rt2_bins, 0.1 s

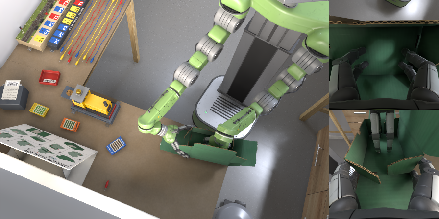R 592 -71 849, -29 84 -46, 95 32 0, 126, tips 18 -79 144, 18 82 143, -18 75 146, -18 -75 146. L 548 55 838, 1 0 -100, -32 95 0, 80, tips 18 47 147, 18 -49 147, -18 -47 146, -18 45 147. Base. Camera 1019 27 2281, -33 -19 -92, -55 84 2

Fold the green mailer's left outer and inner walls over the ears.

0 125 129 128 135 130 124 0 128 128 128 128 128 128 128 129 127 128 128 128 127 128 128 128 127 124 88 128 128 128 128 128 128 128 128 128 128 128 128 128 128 128
